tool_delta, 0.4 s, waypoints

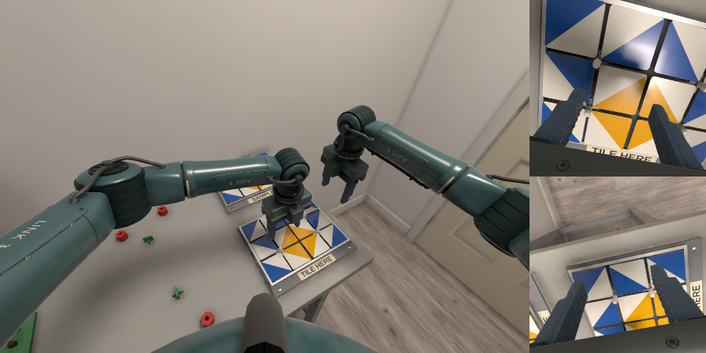R 194 452 439, -1 100 0, 49 1 -87, 66. L 52 502 350, 0 100 0, 87 0 49, 66. Base. Head 0 42. Camera 571, 0 67 74, 100 0 0

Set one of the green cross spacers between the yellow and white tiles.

R500500500 L506430454500499500500 B500500500 E500500
